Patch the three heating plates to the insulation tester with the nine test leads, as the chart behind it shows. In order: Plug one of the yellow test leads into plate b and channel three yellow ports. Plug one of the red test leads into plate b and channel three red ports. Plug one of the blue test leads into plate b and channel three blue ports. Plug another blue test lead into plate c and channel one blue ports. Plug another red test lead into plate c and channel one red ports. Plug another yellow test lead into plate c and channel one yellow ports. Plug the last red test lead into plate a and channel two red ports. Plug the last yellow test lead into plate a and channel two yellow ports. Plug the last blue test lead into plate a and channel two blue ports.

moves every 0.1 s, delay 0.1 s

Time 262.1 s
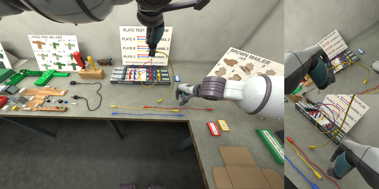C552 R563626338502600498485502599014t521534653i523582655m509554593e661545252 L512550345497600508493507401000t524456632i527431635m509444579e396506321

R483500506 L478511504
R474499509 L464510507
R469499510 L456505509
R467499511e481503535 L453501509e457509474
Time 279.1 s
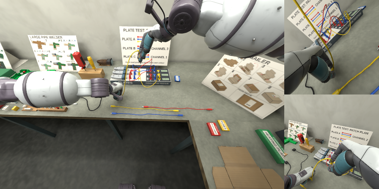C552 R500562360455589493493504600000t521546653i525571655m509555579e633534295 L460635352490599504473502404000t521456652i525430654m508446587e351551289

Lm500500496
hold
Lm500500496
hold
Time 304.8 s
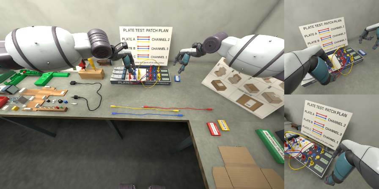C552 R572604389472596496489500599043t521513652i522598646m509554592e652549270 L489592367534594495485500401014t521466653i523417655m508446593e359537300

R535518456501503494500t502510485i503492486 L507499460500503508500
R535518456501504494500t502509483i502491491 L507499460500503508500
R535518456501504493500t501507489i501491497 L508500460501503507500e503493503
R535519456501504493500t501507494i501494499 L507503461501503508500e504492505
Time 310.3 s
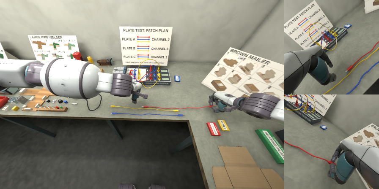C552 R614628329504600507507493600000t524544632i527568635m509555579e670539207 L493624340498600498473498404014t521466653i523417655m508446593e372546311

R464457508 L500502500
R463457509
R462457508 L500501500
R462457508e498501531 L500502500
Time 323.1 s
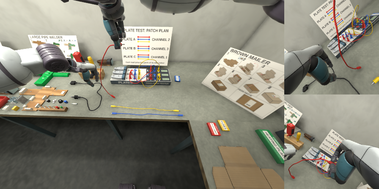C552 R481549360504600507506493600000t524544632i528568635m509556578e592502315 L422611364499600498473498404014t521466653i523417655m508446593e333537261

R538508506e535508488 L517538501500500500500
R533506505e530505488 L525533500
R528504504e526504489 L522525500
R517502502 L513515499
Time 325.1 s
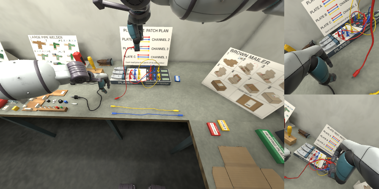C552 R496552362504600507506493600000t524544632i528568635m509556578e606506309 L442629368510599494487495401014t521466653i523417655m508446593e343544278

L536509514496486489500
L534507513497487491500
L531506512498489492500
L527506508499493495500
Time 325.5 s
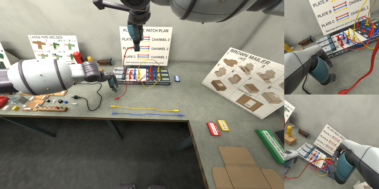C552 R496552362504600507506493600000t524544632i528568635m509556578e606506309 L457632373524597491504490401014t521466653i523417655m508446593e350549289

L522505504
L513503501500499500500
Le502497504
L500499500
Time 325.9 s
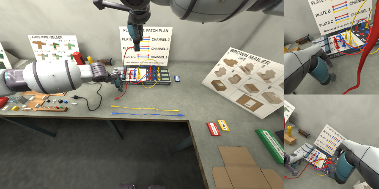C552 R496552362504600507506493600000t524544632i528568635m509556578e606505309 L463633374526596492506490401014t521466653i523417655m508446593e354550293

hold
hold
L490498499
L479496498
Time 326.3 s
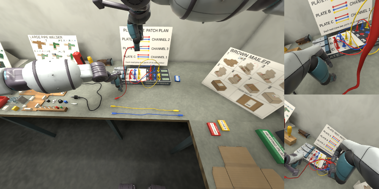C552 R496551362504600507506493600000t524544632i528568635m509556578e606505309 L460632373526596492506490401014t521466653i523417655m508446593e353549292

L474495498
L477495498
L487497499
L495499500
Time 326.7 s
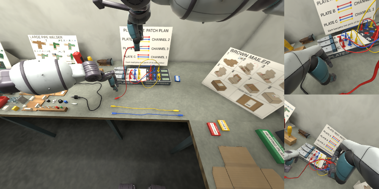C552 R496551362504600507506493600000t524544632i528568635m509556578e607506310 L453630373526596492506490401014t521466653i523417655m508446593e348548286

hold
hold
hold
hold
R511506498 L504498493501504503500
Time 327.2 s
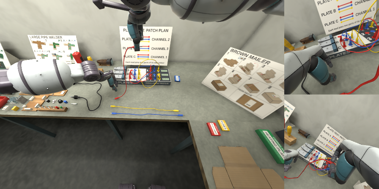C552 R496551362504600507506493600000t524544632i528568635m509556578e606506309 L453630373526596492506490401014t521466653i523417655m508446593e348548286

R524512496 L509496486503509506500
R539511493e536509481 L514494480504513510500e501492503
R546505491e543507475 L516492477504515511500
R550501490e543506471 L516491476504516512500
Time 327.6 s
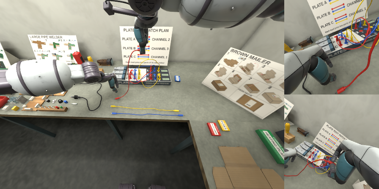C552 R509555359504600507506492600000t524544632i528568635m509556578e618509302 L457629366514599494492495400014t521466653i523417655m508446593e349546287

R548502491e542509470 L514494477503515511500
R541501493e536507472 L512495481503513509500
R534501495499500500500e528506476 L509497485502510507500
R520500497 L505497492
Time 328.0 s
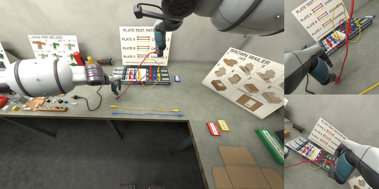C552 R526556356504600507506493600000t524544632i528568635m509556578e633512291 L461626358500600498474498403014t521466653i523417655m508446593e350544289

hold
Rt503511496i503487491
hold
hold
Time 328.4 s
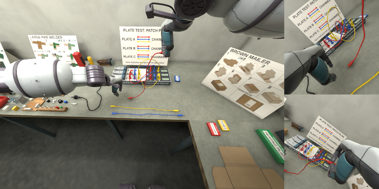C552 R528555356504600507506493600000t524544633i527568635m509556578e635512289 L461626357499600498473498404014t521466653i523417655m508446593e350544289

hold
R501500499
R501500500 L501500500
hold
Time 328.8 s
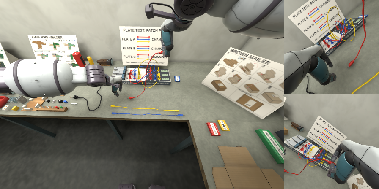C552 R528555355504600507506493600000t524544633i528568635m509556578e635512289 L461626358499600498473498404014t521466653i523417655m508446593e350544289

hold
hold
R500497500 L515505497501498503500
R500494499 L530510494502496505500
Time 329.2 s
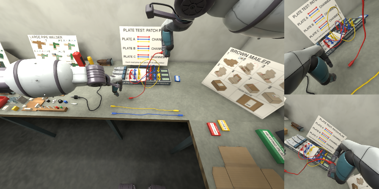C552 R528555356504600507506493600000t524544633i528568635m509556578e635512289 L462626358499600498473498404014t521466653i523417655m508446593e352544291

R501492500 L541515492503495507500e537513541
R502493501 L540515493503495507500e541512541
R501493501 L534514493503497505500e534512532
R499494500 L524512495e523511520
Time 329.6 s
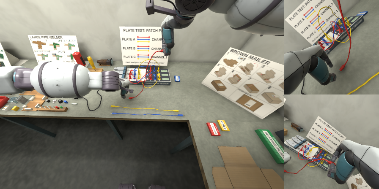C552 R528553356504600507506493600000t524544633i528568635m509556578e634511289 L476632354490600501480499402014t521466653i523417655m508446593e366550306

L512507497
R499497499
hold
hold
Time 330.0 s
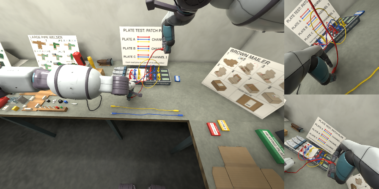C552 R529551356504600507506493600000t524544633i528568635m509556578e635510289 L481634353489599502480500402014t521466653i523417655m508446593e370551308

hold
hold
L491495502
L482489503
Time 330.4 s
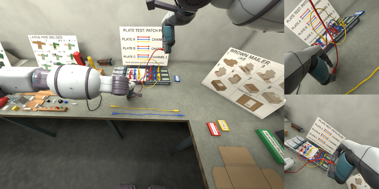C552 R529551356504600507506493600000t524544633i528568635m509556578e635510289 L481634353489599502480500402014t521466653i523417655m508446593e369551307

L478486504
L481488502
L489492501
L496497501
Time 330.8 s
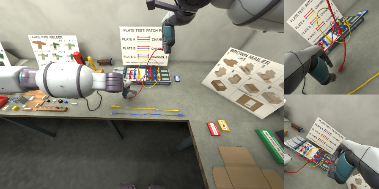C552 R529551356504600507506493600000t524544633i528568635m509556578e635510289 L473629355490599503480500402014t521466653i523417655m508446593e362548302

hold
hold
hold
hold
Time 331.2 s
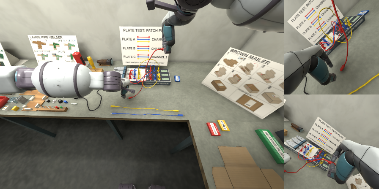C552 R529551356504600507506493600000t524544633i528568635m509556578e635510289 L472629355490599502480500402014t521466653i523417655m508446593e362548302

hold
L499500500
Le501496501
hold
hold
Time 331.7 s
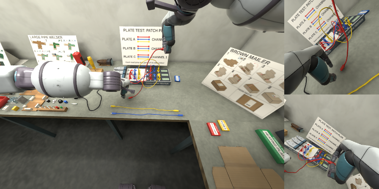C552 R529551356504600507506493600000t524544633i528568635m509556578e635510289 L472629355489599503480500402014t521466653i523417655m508446593e362547302

hold
hold
R500496500 L510506498499497500500
R500493500 L519511496499495500500
R500491501 L523513496499496500500
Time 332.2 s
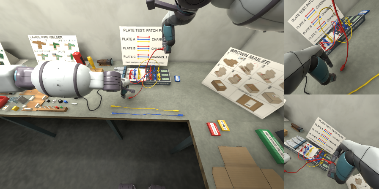C552 R529550356504600507506493600000t524544633i528568635m509556578e635510289 L476631354490599501483499401014t521466653i523417655m508446593e366549305

R501493501 L518511498
R500495500 L510507499
R499498499
hold
